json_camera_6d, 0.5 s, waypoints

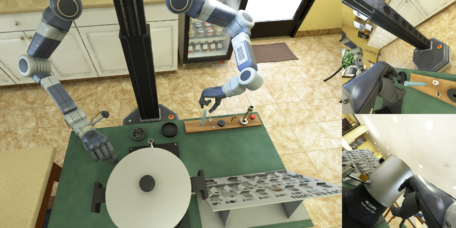R -208 172 648, 48 87 12, 52 -18 -83, 30, tips 15 15 124, 15 78 125, 7 44 74, -10 40 66, -21 39 59. L 163 -28 817, -20 77 61, 78 50 -37, 15, tips 15 -26 125, 15 -68 125, 6 -43 74, -10 -40 66, -22 -39 60. Base. Camera 807, -2 -59 -81
{"right": {"position": [-0.208, 0.172, 0.648], "rotation": [0.702, -0.464, 0.541, 0.522, -0.181, -0.833], "gripper": 0.030, "thumb": [0.015, 0.015, 0.124], "index": [0.015, 0.078, 0.125], "middle": [0.007, 0.044, 0.074], "ring": [-0.010, 0.040, 0.066], "little": [-0.021, 0.039, 0.059]}, "left": {"position": [0.163, -0.028, 0.817], "rotation": [0.587, -0.400, 0.704, 0.784, 0.498, -0.371], "gripper": 0.015, "thumb": [0.015, -0.026, 0.125], "index": [0.015, -0.068, 0.125], "middle": [0.006, -0.043, 0.074], "ring": [-0.010, -0.040, 0.066], "little": [-0.022, -0.039, 0.060]}, "base": [0.000, 0.000, 0.000]}

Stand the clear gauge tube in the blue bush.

{"right": {"position": [-0.208, 0.171, 0.648], "rotation": [0.702, -0.464, 0.540, 0.522, -0.181, -0.834], "gripper": 0.030, "thumb": [0.015, 0.016, 0.124], "index": [0.015, 0.077, 0.125], "middle": [0.007, 0.044, 0.074], "ring": [-0.010, 0.040, 0.066], "little": [-0.021, 0.039, 0.058]}, "left": {"position": [0.165, -0.013, 0.841], "rotation": [0.587, -0.400, 0.704, 0.784, 0.498, -0.371], "gripper": 0.015, "thumb": [0.015, -0.026, 0.124], "index": [0.015, -0.068, 0.125], "middle": [0.007, -0.043, 0.074], "ring": [-0.010, -0.041, 0.065], "little": [-0.021, -0.039, 0.060]}, "base": [0.000, 0.000, 0.000]}
